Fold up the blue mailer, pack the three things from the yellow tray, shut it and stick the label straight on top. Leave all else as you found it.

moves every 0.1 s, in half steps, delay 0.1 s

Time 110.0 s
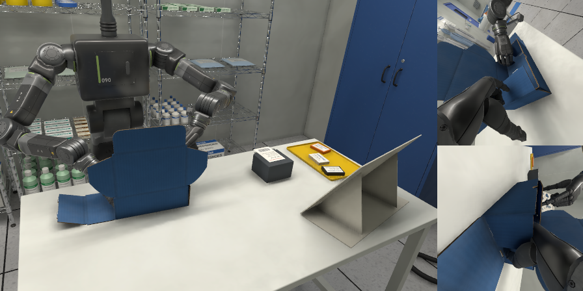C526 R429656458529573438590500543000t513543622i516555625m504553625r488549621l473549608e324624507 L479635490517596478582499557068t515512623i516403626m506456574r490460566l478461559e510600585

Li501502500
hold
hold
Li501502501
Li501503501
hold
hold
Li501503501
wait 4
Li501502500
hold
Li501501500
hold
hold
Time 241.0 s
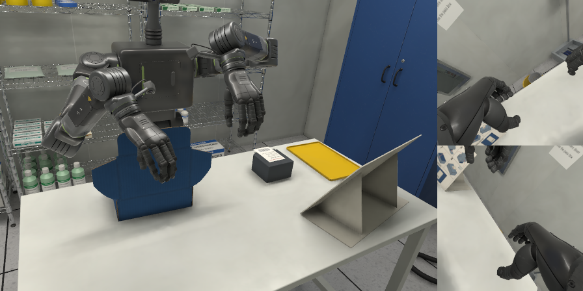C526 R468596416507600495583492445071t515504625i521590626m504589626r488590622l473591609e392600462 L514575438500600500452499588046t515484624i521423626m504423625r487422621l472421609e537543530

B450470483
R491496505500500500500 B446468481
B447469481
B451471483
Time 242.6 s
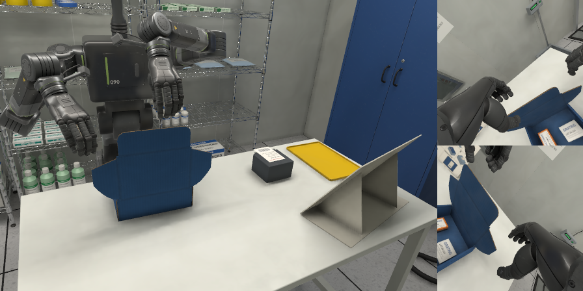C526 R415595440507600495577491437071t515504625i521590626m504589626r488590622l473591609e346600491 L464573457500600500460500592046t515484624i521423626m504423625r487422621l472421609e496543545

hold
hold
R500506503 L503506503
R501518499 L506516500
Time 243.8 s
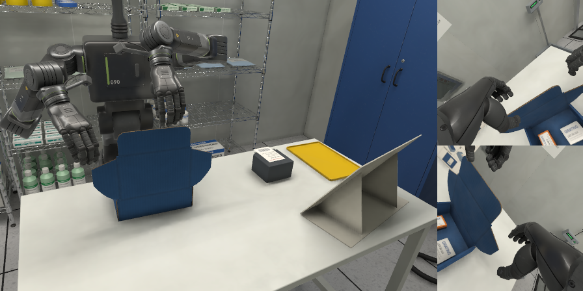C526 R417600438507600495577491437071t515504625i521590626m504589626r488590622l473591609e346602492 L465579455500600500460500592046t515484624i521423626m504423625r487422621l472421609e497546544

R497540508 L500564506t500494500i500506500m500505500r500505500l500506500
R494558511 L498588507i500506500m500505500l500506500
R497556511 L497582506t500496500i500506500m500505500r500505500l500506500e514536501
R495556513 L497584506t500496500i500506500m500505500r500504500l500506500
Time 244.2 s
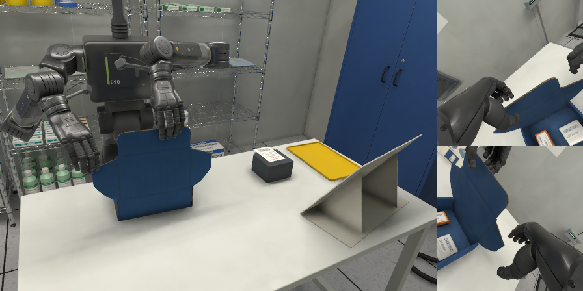C526 R416609439507600495578492438071t515504625i521590626m504589626r488590622l473591609e344607494 L465591456500600500460500592035t515478624i521429626m504428625r487426621l472427609e500551544

R495552513 L498580507i500506500m500505500r500504500l500505500
R497534508 L498566507t500496500i500507500m500505500r500504500l500505500
R498514504 L500548506t500496500i500507500m500505500r500504500l500505500
L500540503t500496500i500507500m500506500r500504500l500505500
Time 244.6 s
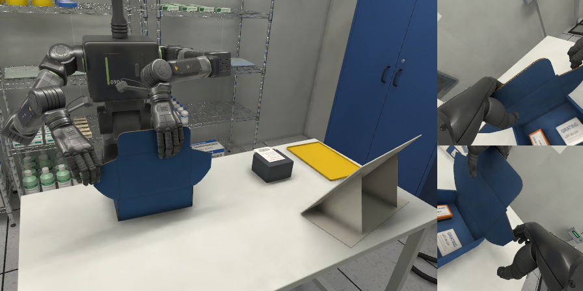C526 R415617441507600495578491438071t515504625i521590626m504589626r488590622l473591609e341612498 L464605456500600500460500592024t515474624i521437626m504434626r487432621l472434609e502558544

R500498503 L501538504t500496500i500507500m500506500r500504500l500505500
L500536506501500501500t500496500i500507499m500506499r500504500l500504500
Lt500496500i500507499m500506500r500504500l501504500
R501500504 Lt500495500m500505500r500504500l501505500
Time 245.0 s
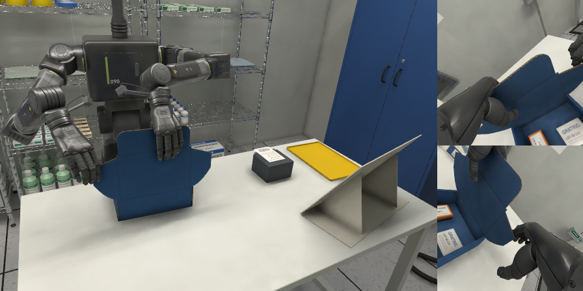C526 R415617441507600495578491438071t515504625i521590626m504589626r488590622l473591609e341612498 L464607457502600499461502592013t515470624i521445626m504441625r488436621l472439609e502560544

R497500511 Lt500495500m500505500r500504500
R492498515 Lt500495500m500505500r500504500l501504500
R492498518 Lt500499500m500501500r500505500l501505500
R493496520 Lt501484494i499508497m500503498r500510500l501506500
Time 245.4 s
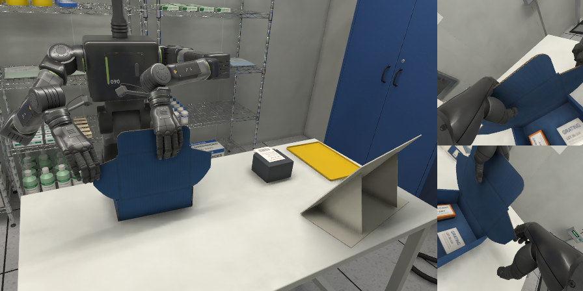C526 R414617444507600495578491438071t515504625i521590626m504589626r488590622l473591609e339613499 L464607456502600499460502592002t515466625i521449625m504448626r487442621l472445609e501560544

R495498521 Lt503470486i499516493m500506496r500510500
R496498522 Lt506460477i498521488m501509494
R497498524i500498500 Lt506462478r501506497l501502499
Lt506461478i500522489m500509496r502507497
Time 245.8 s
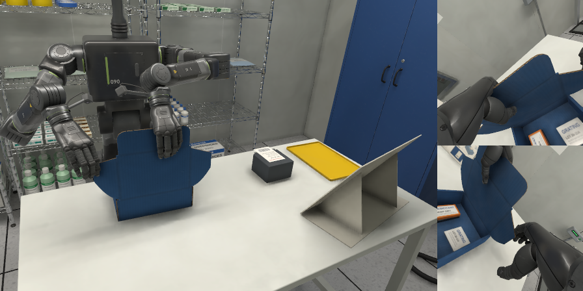C526 R412617448507600495578491438071t515504625i521591625m504589626r488590622l473591609e337615500 L464607457502600499461502592000t515463624i519451625m505450623r487450622l472450609e501560544

hold
Ri501497500 Lr501506497
hold
hold
R513496523496514496500
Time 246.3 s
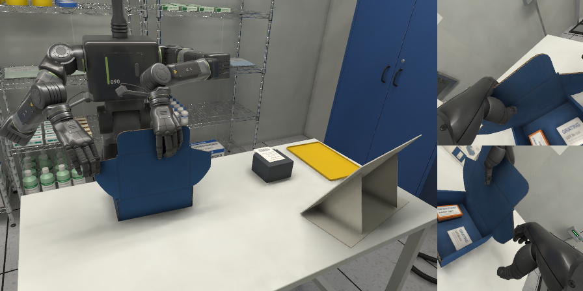C526 R412617449507600495578492438070t515504625i521589625m504589626r488590622l473591609e336615501 L464607457502600499461502592000t515463624i521452625m502451624r487451622l472451609e501560544

R525492548493530493500
R538496568490542492500
R544500566490546492500
R546504553489540491500i501500500
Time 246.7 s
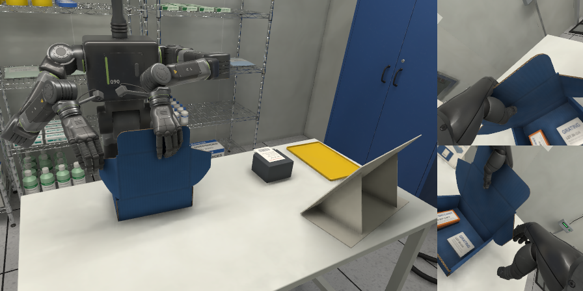C526 R415616456509599490566487426070t515504625i521588625m504589626r488590622l473591609e338619503 L464607457502600499461502592000t515463624i521452625m502451624r487451622l472451609e502560544

R543504539486532491500
R538504527485528492500i501500500
R540506523485524492500
R549508518481516491500i501500500
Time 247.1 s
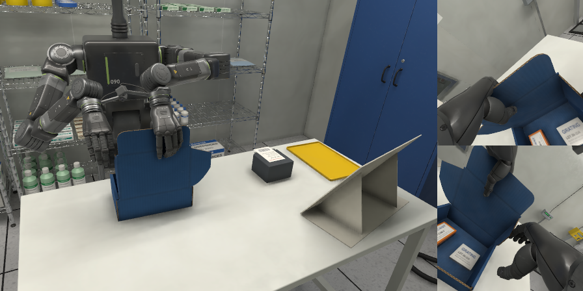C526 R423617464511597479545477414070t515504625i521589625m504589626r488590622l473591609e346624506 L464607457502600499461502592000t515463624i521452625m502451624r487451622l472451609e501560544

R556512511475506487500i501500500
R561514499469500487500
R559516487468498486500i501501500
R554514476468498486500
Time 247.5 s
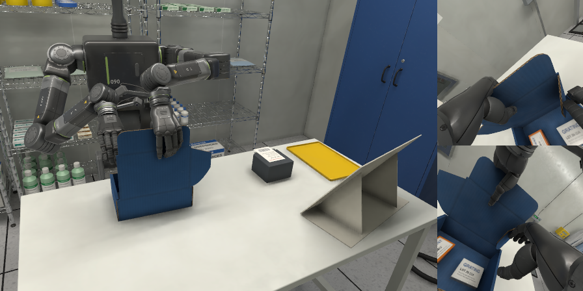C526 R431618466515593466537463415070t515504625i521588625m504589626r488590622l473591609e351629510 L464607457502600499461502592000t515463624i521452625m502451624r487451622l472451609e501560544

R542514472472500487500
R527510479482500492500i501503500
hold
Rm501502500
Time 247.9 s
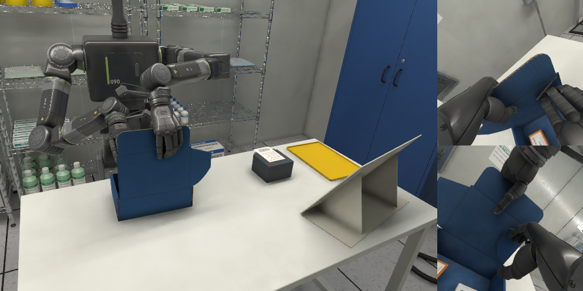C526 R441620462523582448532443425069t515504625i521587625m503588625r488590622l473591609e352632514 L464607456502600499461502592000t515463624i521451625m502451624r487451622l472450609e501560543

Rm501503500
Ri500504500
Ri500505500m501504500
R503502494
R493496504506498503500 L498528504t502479492i499511495m502504498r501503499l501500500
R472482520511498506500i501506500m502504500 L498518504t500501500i500501500m500501500r500501500l500501500
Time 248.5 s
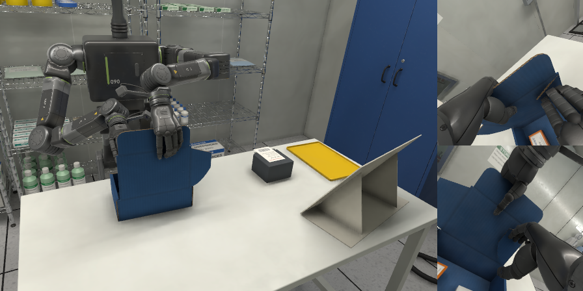C526 R441620462524581447532442425069t515504625i521587626m504588625r488590622l473591609e352632514 L464607456502600499461502592000t515463624i521451625m502451624r487451622l472450609e501560543

R454470536517500509500e485486484 L498508504i500499500m499499500r500499500l500499500
R445464544519500509500m500499500 L498498504t500501500i499498500m499498500r500498500l499498500
R451458539521500511500m499498500 L500466506t500500499i500498500m500497500r500497500l500497500e504476507
R461444525522500510500i500500499 L500422506t500501500i500497500m500497500r500497500l500496500
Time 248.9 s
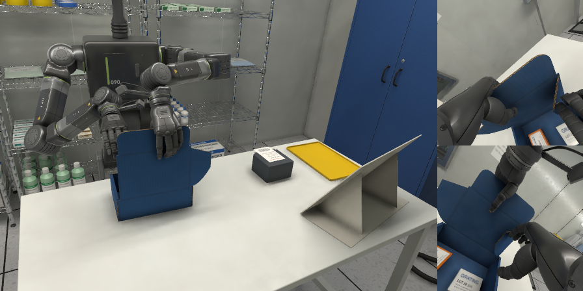C526 R432616468520588456535452420073t515504625i521592626m505591625r488590622l473591609e349630512 L464607457501600500461500592002t515466624i522449625m502449624r487449622l471449609e501560544

R471432516522500510500 L500382503t500507500i499488500m499491500r500489500l500489500
R474428513522500510500i500498500 L498370504t500512501i499485500m500488501r500487500l501483500
R477422499521500511500t500504500i500495501m500495500r500494500l500495501 L519392515499506501500t500516500i499482500m501482501r499483500l500483501
R484408477521500511500t500510500i500489501m500489500r500489500l500489501 L558436534497518500500t500517500i500482500m501484500r500484500l501485501e550478546
